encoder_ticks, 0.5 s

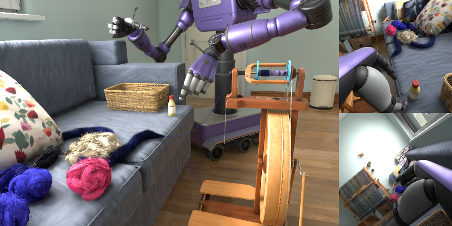R joints 42 21 -27 109 -106 45 -131, 767 33 959, -17 97 -19, 97 20 13, 168, tips 26 -18 216, 37 182 218, 7 183 219, -22 184 213, -49 181 180. L joints 43 73 -69 133 8 -73 134, 645 454 589, 36 -31 -88, -64 -77 0, 44, tips 27 -33 217, 27 -131 220, 11 -76 130, -17 -70 116, -37 -68 104. Torso joints 279. Camera 1267 1570 885, -41 -86 -29, -90 44 -4
2528,2292,1739,3284,846,2562,559,168,26,-18,216,37,182,218,7,183,219,-22,184,213,-49,181,180,2536,2875,1261,3563,2140,1216,3575,44,27,-33,217,27,-131,220,11,-76,130,-17,-70,116,-37,-68,104,279

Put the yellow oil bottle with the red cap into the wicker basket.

2528,2292,1739,3283,847,2562,559,168,26,-18,216,37,182,218,7,183,219,-22,184,213,-49,181,180,2537,2849,1261,3546,2134,1207,3567,44,27,-33,217,27,-130,219,11,-76,130,-17,-70,116,-37,-68,104,279
